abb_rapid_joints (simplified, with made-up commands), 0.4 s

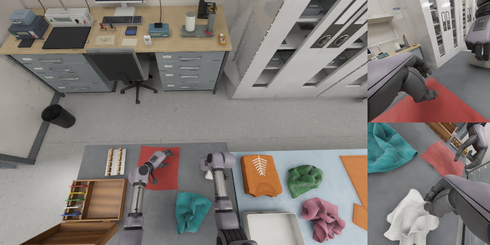R joints -6 -10 88 14 -83 -92, 316 -154 858, -1 -22 -97, 1 97 -22, 0, tips 15 42 123, 21 55 125, 5 53 125, -12 43 56, -28 40 51. L joints -13 -4 92 53 -48 -51, 374 82 890, 8 -47 -88, -86 42 -30, 43, tips 15 -18 124, 23 -76 125, 5 -76 125, -11 -40 66, -27 -37 59. Torso joints 687. Base. Camera 220 -2 1777, 41 -1 -91, -3 -100 0
T_ROB_R: MoveAbsJ [-6.3,-10.2,88.4,13.9,-82.5,-92.3], v10, fine, tool0;
T_ROB_R: g_MoveTo 0.0;
T_ROB_R: Set_thumb [14.7,41.8,123.0];
T_ROB_R: Set_index [21.2,55.4,125.0];
T_ROB_R: Set_middle [5.0,53.3,124.6];
T_ROB_R: Set_ring [-11.8,42.9,55.9];
T_ROB_R: Set_little [-27.7,40.2,51.0];
T_ROB_L: MoveAbsJ [-13.3,-4.4,91.7,53.5,-47.7,-50.8], v10, fine, tool0;
T_ROB_L: g_MoveTo 43.0;
T_ROB_L: Set_thumb [14.7,-18.1,124.3];
T_ROB_L: Set_index [23.1,-76.2,124.9];
T_ROB_L: Set_middle [5.0,-76.1,125.2];
T_ROB_L: Set_ring [-11.3,-39.9,65.6];
T_ROB_L: Set_little [-27.0,-37.3,59.1];
Set_torso [686.7];
Set_base [0.0,0.0,0.0];

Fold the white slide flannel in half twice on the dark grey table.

T_ROB_R: MoveAbsJ [-5.4,-9.8,84.0,19.6,-79.2,-94.1], v80, fine, tool0;
T_ROB_R: Set_thumb [17.8,63.5,113.1];
T_ROB_R: Set_index [20.3,44.3,120.7];
T_ROB_R: Set_middle [5.0,43.2,119.3];
T_ROB_R: Set_ring [-11.5,42.3,56.5];
T_ROB_R: Set_little [-27.5,40.1,51.2];
T_ROB_L: g_MoveTo 43.1;
T_ROB_L: Set_thumb [14.8,-18.2,124.3];
T_ROB_L: Set_index [23.6,-76.2,124.9];
T_ROB_L: Set_middle [5.0,-76.1,125.1];
T_ROB_L: Set_ring [-11.6,-39.5,65.2];
T_ROB_L: Set_little [-27.3,-37.3,59.2];
Set_base [0.0,-0.1,0.0];
